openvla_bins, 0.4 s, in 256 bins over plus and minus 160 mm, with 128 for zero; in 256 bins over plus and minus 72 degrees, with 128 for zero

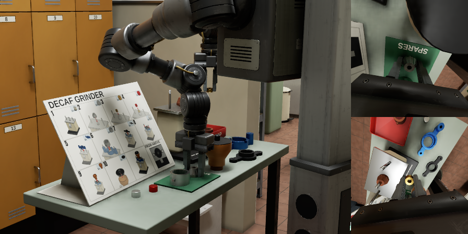R 118 -101 1780, -1 98 22, 100 1 1, 21. L 57 166 1563, -1 98 21, 84 12 -54, 38. Base. Camera 510, 0 -98 -21

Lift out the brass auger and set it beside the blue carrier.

182 178 142 128 104 123 34 128 128 128 128 128 128 73 128 128 128
